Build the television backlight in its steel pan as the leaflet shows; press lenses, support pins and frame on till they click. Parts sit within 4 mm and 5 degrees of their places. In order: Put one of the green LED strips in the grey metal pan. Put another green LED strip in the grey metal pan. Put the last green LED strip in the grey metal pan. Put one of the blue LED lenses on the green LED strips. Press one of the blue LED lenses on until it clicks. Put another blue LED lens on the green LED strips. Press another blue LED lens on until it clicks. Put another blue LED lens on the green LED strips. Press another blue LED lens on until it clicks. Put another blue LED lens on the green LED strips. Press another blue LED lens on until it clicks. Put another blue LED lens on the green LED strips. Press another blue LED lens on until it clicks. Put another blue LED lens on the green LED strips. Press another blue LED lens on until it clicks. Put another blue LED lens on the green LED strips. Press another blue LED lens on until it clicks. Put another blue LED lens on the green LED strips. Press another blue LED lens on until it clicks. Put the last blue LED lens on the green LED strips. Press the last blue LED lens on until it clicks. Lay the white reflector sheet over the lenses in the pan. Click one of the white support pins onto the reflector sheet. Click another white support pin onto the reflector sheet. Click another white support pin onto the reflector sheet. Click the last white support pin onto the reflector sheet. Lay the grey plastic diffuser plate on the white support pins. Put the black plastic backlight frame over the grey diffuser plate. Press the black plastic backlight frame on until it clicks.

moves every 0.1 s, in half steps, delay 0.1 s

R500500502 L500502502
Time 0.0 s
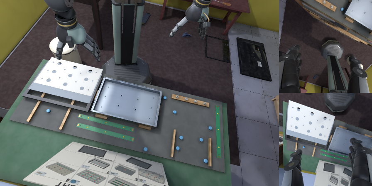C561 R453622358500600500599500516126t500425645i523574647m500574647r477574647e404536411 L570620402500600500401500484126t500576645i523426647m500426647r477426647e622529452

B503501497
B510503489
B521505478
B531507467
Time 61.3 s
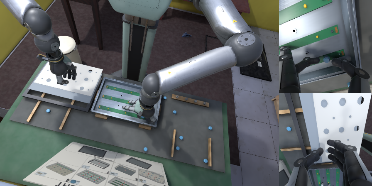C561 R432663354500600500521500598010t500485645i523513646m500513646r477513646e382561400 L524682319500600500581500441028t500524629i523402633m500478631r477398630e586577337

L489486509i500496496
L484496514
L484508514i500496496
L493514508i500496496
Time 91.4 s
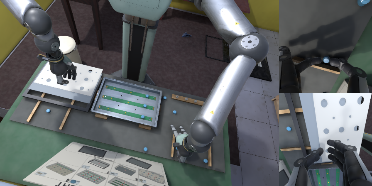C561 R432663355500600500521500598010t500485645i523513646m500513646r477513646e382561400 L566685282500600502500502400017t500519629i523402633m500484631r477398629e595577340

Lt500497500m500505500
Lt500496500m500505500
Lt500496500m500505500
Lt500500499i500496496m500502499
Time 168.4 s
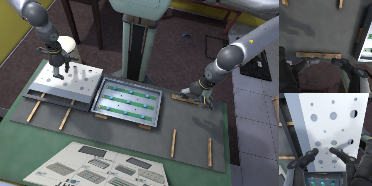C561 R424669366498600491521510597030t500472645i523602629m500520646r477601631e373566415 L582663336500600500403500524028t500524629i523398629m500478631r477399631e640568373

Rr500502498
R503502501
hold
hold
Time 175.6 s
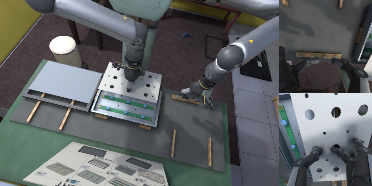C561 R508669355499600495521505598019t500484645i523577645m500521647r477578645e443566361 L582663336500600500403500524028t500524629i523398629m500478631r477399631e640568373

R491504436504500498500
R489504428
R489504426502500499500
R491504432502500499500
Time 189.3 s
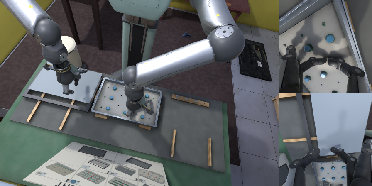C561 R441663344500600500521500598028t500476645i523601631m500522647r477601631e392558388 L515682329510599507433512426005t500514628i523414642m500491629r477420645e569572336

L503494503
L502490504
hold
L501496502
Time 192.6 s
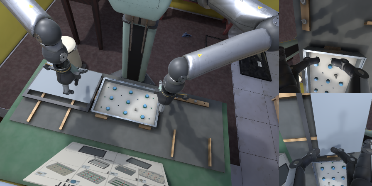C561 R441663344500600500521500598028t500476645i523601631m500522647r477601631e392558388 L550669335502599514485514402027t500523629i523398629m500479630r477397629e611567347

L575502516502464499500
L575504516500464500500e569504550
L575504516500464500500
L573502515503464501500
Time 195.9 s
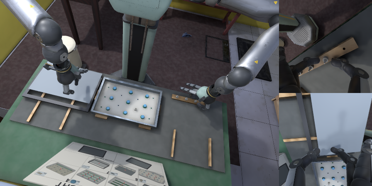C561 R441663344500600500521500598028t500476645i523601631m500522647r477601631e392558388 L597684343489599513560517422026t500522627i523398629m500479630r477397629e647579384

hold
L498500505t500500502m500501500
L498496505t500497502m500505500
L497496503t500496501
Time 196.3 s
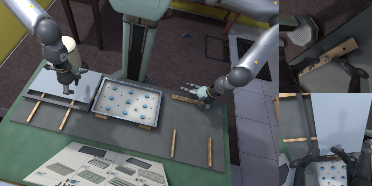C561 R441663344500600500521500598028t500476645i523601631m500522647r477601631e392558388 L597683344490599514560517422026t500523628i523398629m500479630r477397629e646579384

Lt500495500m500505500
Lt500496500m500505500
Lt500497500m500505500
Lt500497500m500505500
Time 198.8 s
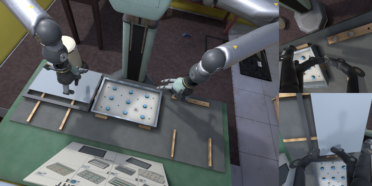C561 R441663344500600500521500598028t500476645i523601631m500522647r477601631e392558388 L556667343486599510582517446007t500515629i523416642m500490631r477418644e629572360

L394502499500476500500
L396502499500476500500i500503501r500501500
L396502499499476503500
L408504500499476503500
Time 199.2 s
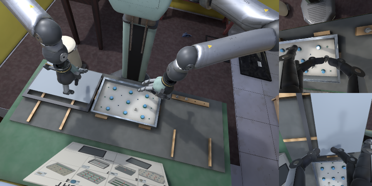C561 R441663344500600500521500598028t500476645i523601631m500522647r477601631e392558388 L536667343485599508590517460007t500515629i523420644m500490631r477418644e615572349

L419508501498476501500i500501500r500502501
L446522502e443510475
L472534502500496500500e469514485
L489524500e486508493
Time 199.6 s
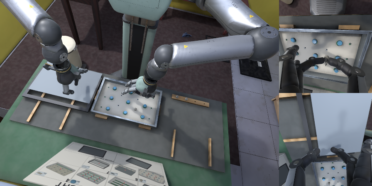C561 R441663344500600500521500598028t500476645i523601631m500522647r477601631e392558388 L518670343484599505595517474007t500515629i523422645m500490631r477420645e598575341

L499510503
hold
hold
hold
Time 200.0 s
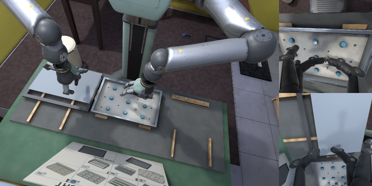C561 R441663344500600500521500598028t500476645i523601631m500522647r477601631e392558388 L517673343484599505595517475007t500515629i523422645m500490631r477421645e597575340

hold
hold
L503500501
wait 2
L501502502
hold
L501512502
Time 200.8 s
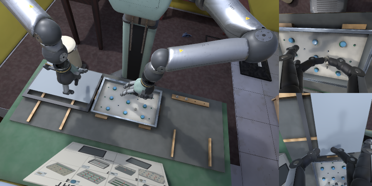C561 R441663344500600500521500598028t500476645i523601631m500522647r477601631e392558388 L517672343484599505595517474007t500515629i523422645m500490631r477421645e598575341

L501528502
L501536502
L501530502499500498500
L502524504
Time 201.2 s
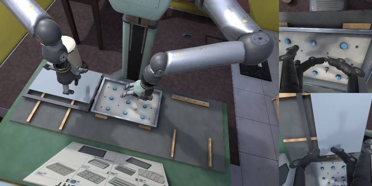C561 R441663344500600500521500598028t500476645i523601631m500522647r477601631e392558388 L517678343484599505595517475007t500515629i523422645m500490631r477421645e596579340

L501520502500500500500
L501518502
L502518504
L502522504
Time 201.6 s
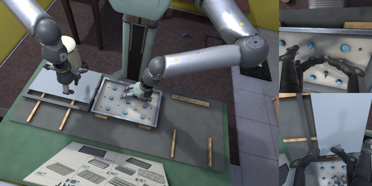C561 R441663344500600500521500598028t500476645i523601631m500522647r477601631e392558388 L517681343484599505595516474007t500515629i523422645m500490630r477421645e596581340

L501526502
L501524502
hold
hold
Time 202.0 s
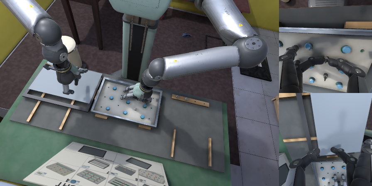C561 R441663344500600500521500598028t500476645i523601631m500522647r477601631e392558388 L517683343484599505595517474008t500515627i523422645m500489629r477421645e596582340

hold
L501512502
L501506502
L501502502
L501498502
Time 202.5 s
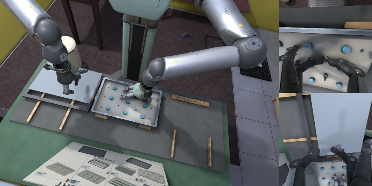C561 R441663344500600500521500598028t500476645i523601631m500522647r477601631e392558388 L517683343484599505595516474008t500515628i523422645m500490629r477421645e596582340

L501494502
L501490502
hold
hold
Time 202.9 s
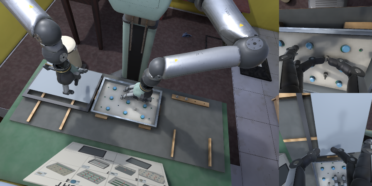C561 R441663344500600500521500598028t500476645i523601631m500522647r477601631e392558388 L517681343484599505595516474006t500515629i523422645m500491630r477421645e596581340

L499502503
L499506503
L499510503
L499514503
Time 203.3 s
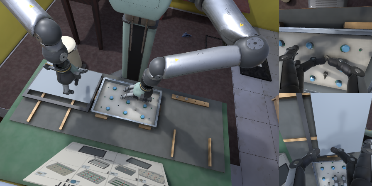C561 R441663344500600500521500598028t500476645i523601631m500522647r477601631e392558388 L518681343484599505595516474004t500515629i523422645m500493629r477421645e596581340

L501516502t500493497m500508497r500501500
L501518502
hold
hold
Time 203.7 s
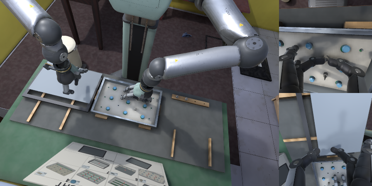C561 R441663344500600500521500598028t500476645i523601631m500522647r477601631e392558388 L517682342484599505595517474005t500515628i523422645m500492629r477422645e596582340

hold
R475502507 L501508502t500497499m500505498
R448502512 L501502502t500500501m500501500
R426500516 L501500502t500501500m500499500
R414500519 L501498502
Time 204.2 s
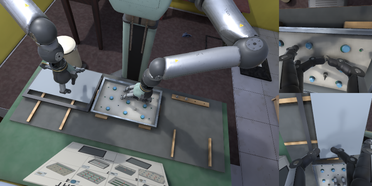C561 R436663345500600500521500598028t500476645i523601631m500522647r477601631e389559392 L517682342484599505595517474005t500515628i523422645m500492629r477422645e596582340

R428502520e465496549 L501494502t500502499m500498500
R447502515 L501490502i500498499m500498500r500498499e495486498
R473500508 L501480502t500506500i500490495m500493500r500490495
L503472501t500509501i500483491m500489501r500486492
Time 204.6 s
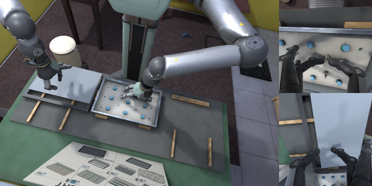C561 R420663348500600500520500598028t500476645i523601631m500522647r477601631e381558402 L517680342484599505595516474008t500516628i523422645m500490629r477422645e596580340

L510462502t500507501r500486492
L521456502t500503501i500488492r500487491
L546466505500508500500i500491493r500489492
L573480507500516500500i500492494r500492494
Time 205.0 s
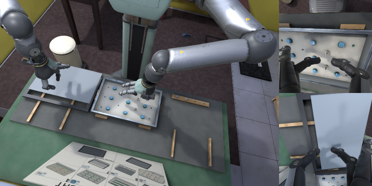C561 R419663349500600500521500598028t500476645i523601631m500522647r477601631e381558403 L521671342484599505595516474026t500523628i523404635m500480630r477404635e603574343

L589494508502520499500m500499500r500495496
L597500507500520500500e579488548
L598502508500520500500i500499499
L598502508500520500500
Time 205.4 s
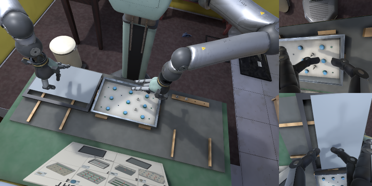C561 R419663349500600500521500598028t500476645i523601631m500522647r477601631e381559403 L537669343485599507591517462026t500523629i523399631m500479630r477398630e616573350

L600504508500520500500
L598504508500520500500
L598504508502520499500
L598504508502520499500
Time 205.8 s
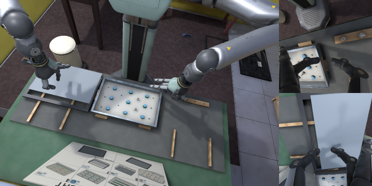C561 R419663349500600500521500598028t500476645i523601631m500522647r477601631e381559403 L559670345485598509584517448026t500523629i523399631m500478631r477398629e634574365

L595502507500520500500
L587502507500518500500
L562510507499512498500
L535516504499508498500
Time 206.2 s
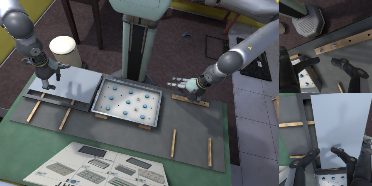C561 R419663349500600500521500598028t500476645i523601631m500522647r477601631e381559403 L580670346486598511575518436026t500523629i523399631m500478631r477398629e645576380

L514512502
hold
hold
hold
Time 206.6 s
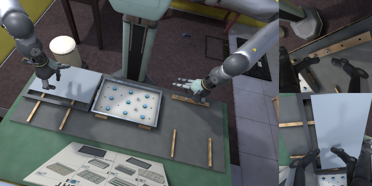C561 R419663348500600500521500598028t500476645i523601631m500522647r477601631e381559403 L585672346487598512573518434026t500523629i523399631m500478631r477398629e646577383

hold
hold
L499522503e494496492
L497542503
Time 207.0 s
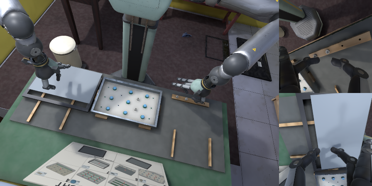C561 R419663349500600500521500598028t500476645i523601631m500522647r477601631e381559403 L585674346487598512573517434026t500523629i523399631m500478631r477398629e646577382

L497546503
L500544504
L502534504
L501524502
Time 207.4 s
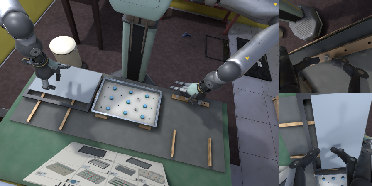C561 R419663348500600500521500598028t500476645i523601631m500522647r477601631e381559403 L584682347487598512573518434026t500523629i523399631m500478631r477398629e645578380

L501514502
Lt500501502
Lt500502502
Lt500503503
Lt500501503m500502500
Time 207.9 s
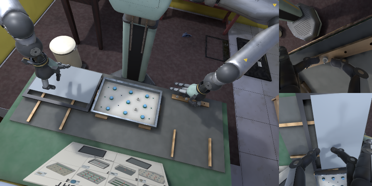C561 R419663349500600500521500598028t500476645i523601631m500522647r477601631e381559403 L585684346488599511573517434025t500521627i523399631m500478631r477398629e644579379

L497502503t500497502m500505500
L497496503
Lt500497501m500505500
Lt500497501m500505500
Lt500497500m500505500
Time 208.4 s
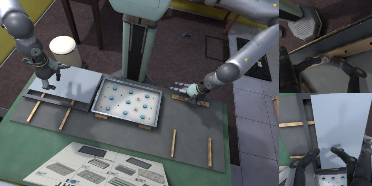C561 R419663348500600500521500598028t500476645i523601631m500522647r477601631e381559403 L584683346487599511573517434018t500519629i523399631m500483631r477398629e644579380

Lt500497500m500505500
Lt500496500m500505500
Lt500496500m500505500
Lt500501500m500501500
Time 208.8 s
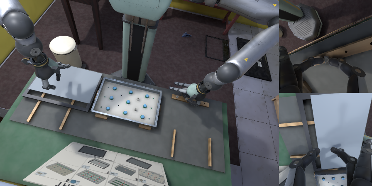C561 R419663349500600500521500598028t500476645i523601631m500522647r477601631e381559403 L584683346487598512573517434009t500516629i523399631m500489631r477398629e644579380

Lt500499498i500499499m500504497
Lt500498497i500501501m500505496r500503502
Lt500496498i500503502m500506497r500504504
Li500503503r500504504
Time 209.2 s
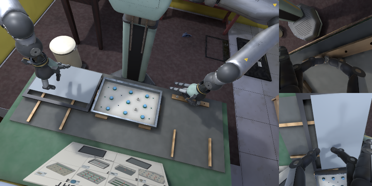C561 R419663349500600500521500598028t500476645i523601631m500522647r477601631e381559403 L584683346487598512573517434008t500516629i523401632m500490630r477400632e644579380

Li500503503m500506498r500506505
L499498503t500495498i500506505m500507497
L499482503i500505504m500508496
L498462501t500494497i500504503m500509495r500502501
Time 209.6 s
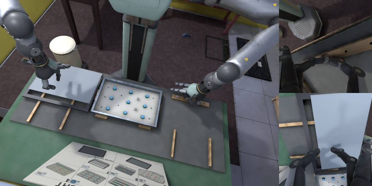C561 R419663348500600500521500598028t500476645i523601631m500522647r477601631e381559403 L584682347487598512573517434008t500516629i523405636m500490631r477407637e644579380

L494438501t500496498i500503502m500506497r500502501
L482428499i500502501m500505498
L449446494500506500500r500497498e476474462
L418474489502514499500i500503502m500507497r500496497e451470421
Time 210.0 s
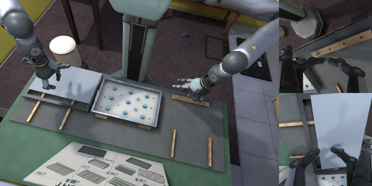C561 R419663349500600500521500598028t500476645i523601631m500522647r477601631e381559403 L579668346487599511572517433008t500516629i523409639m500490631r477413642e644575379

L399492484502518499500i500505503m500506497r500496498e432474403
L394502484500518500500r500497498
L395502486500518500500i500502501r500496497
L398502487501518502500i500501500
